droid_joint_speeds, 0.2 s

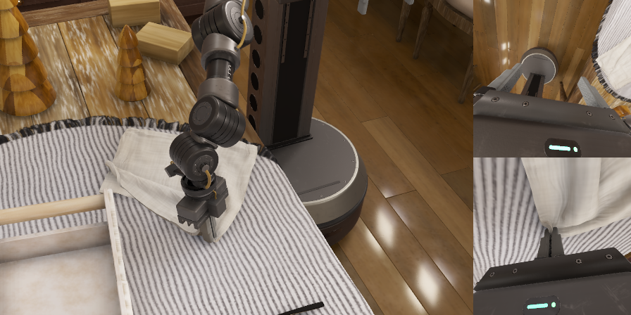R joints 86 33 -137 20 -53 49 63, 645 -575 16, 13 11 -99, -57 82 1, 2. L joints 141 -15 -114 80 -59 55 -171, 448 -89 352, 0 0 -100, 0 -100 0, 110. Torso joints 655. Camera 1446 -900 1037, -66 31 -68, 40 92 3

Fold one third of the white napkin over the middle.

[-0.01, 0.00, -0.01, -0.01, 0.02, 0.01, 0.02, 0.98, 0.00, 0.00, 0.00, 0.00, 0.00, 0.00, 0.00, 0.00, 0.000]
